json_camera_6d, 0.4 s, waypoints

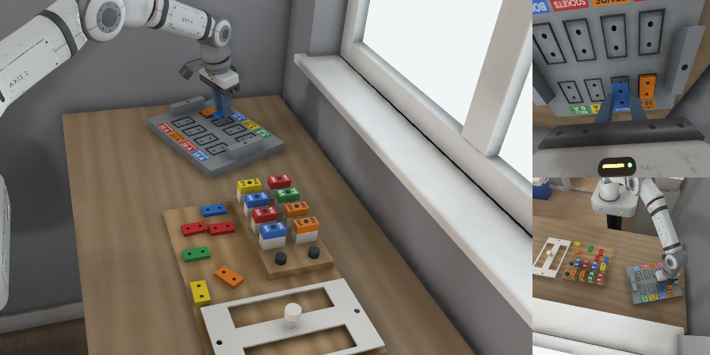R -112 -178 1497, 7 75 66, -63 -48 61, 27. Camera 776, 7 -82 -57
{"arm": {"position": [-0.112, -0.178, 1.497], "rotation": [-0.771, 0.456, -0.444, -0.633, -0.477, 0.610], "gripper": 0.027}}

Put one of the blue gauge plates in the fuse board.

{"arm": {"position": [-0.113, -0.173, 1.500], "rotation": [-0.769, 0.459, -0.445, -0.636, -0.477, 0.607], "gripper": 0.024}}
